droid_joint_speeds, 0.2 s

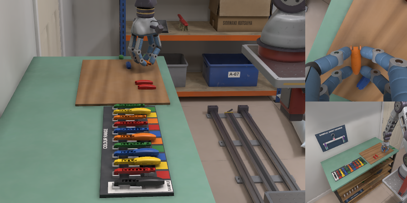R joints 21 35 124 0 21 -54, 690 -165 47, 0 0 -100, 84 54 0, 13, tips 19 -15 146, 18 15 146, -18 14 146, -18 -15 146. Torso joints 434. Base. Camera 797 1325 511, -8 -92 -38, -100 8 2

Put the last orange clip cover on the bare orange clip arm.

[-0.04, -0.05, 0.02, 0.00, 0.03, 0.19, 1.00, 0.000, 0.000, 0.000, 0.000, 0.000, 0.000, 0.000, 0.000, 0.000, 0.000, 0.000, 0.000, 0.000, 0.000, 0.000, 0.00]
